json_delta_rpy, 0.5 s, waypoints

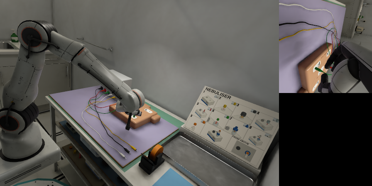R 567 -218 933, 83 -1 -56, -12 97 -20, 7, tips 24 46 154, 25 87 156, 9 62 105, -14 57 94, -31 55 84. Base. Camera -98 -721 1424, 74 54 -39, 64 -75 16

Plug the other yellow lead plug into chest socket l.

{"arm": {"position": {"x": -32.3, "y": -35.7, "z": -28.2}, "rotation": {"roll": -11.6, "pitch": 23.6, "yaw": 19.1}, "thumb": {"thumb_x": 0.6, "thumb_y": -0.4, "thumb_z": 0.0}, "index": {"index_x": -0.1, "index_y": -0.5, "index_z": 0.7}, "middle": {"middle_x": -0.1, "middle_y": -0.4, "middle_z": -0.2}, "ring": {"ring_x": -0.1, "ring_y": -0.1, "ring_z": 0.1}, "little": {"little_x": 0.7, "little_y": 0.2, "little_z": -0.3}}, "base": {"forward": 0.2, "left": 0.1, "turn_left": 0.0}}
